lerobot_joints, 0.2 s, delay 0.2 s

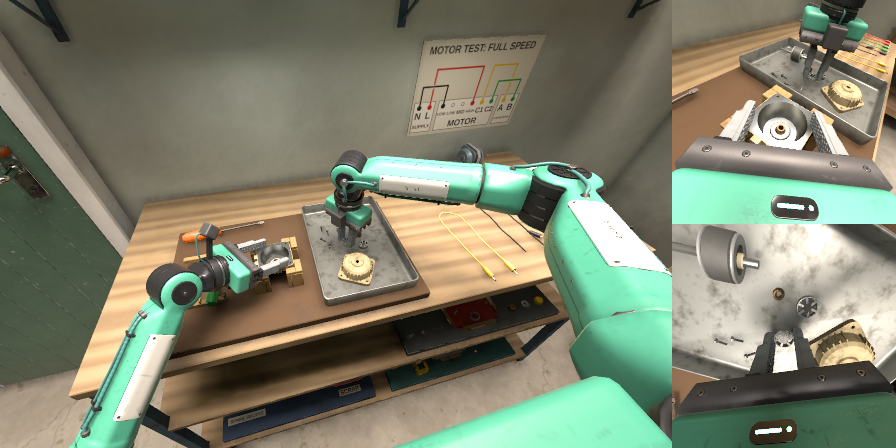R joints 82 38 -90 94 -97 85 114, 620 -181 56, 1 1 -100, -84 -54 -1, 24. L joints 19 18 -26 116 52 -57 159, 580 12 101, 50 -79 -35, -85 -53 0, 73. Torso joints 585. Base. Camera 134 -22 582, 71 -19 -68, -26 -97 0
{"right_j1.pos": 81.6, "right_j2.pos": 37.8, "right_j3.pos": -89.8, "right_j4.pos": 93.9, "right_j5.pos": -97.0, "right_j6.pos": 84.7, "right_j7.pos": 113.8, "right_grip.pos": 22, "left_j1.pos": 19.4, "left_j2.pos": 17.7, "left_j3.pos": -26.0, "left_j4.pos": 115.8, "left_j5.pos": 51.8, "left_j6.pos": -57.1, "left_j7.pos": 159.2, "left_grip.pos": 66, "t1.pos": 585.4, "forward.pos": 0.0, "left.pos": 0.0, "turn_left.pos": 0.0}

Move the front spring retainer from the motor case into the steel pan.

{"right_j1.pos": 80.7, "right_j2.pos": 37.5, "right_j3.pos": -90.1, "right_j4.pos": 93.3, "right_j5.pos": -97.7, "right_j6.pos": 83.8, "right_j7.pos": 113.6, "right_grip.pos": 34, "left_j1.pos": 19.4, "left_j2.pos": 17.8, "left_j3.pos": -26.1, "left_j4.pos": 115.5, "left_j5.pos": 51.9, "left_j6.pos": -57.6, "left_j7.pos": 159.5, "left_grip.pos": 66, "t1.pos": 585.1, "forward.pos": 0.0, "left.pos": 0.1, "turn_left.pos": 0.0}
